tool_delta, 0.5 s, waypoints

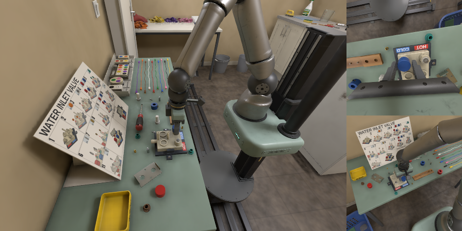R 26 491 471, 0 100 0, 6 0 -100, 41. Base. Camera 1379, 2 67 74, 100 -3 0

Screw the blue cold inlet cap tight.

R500500500500500421500
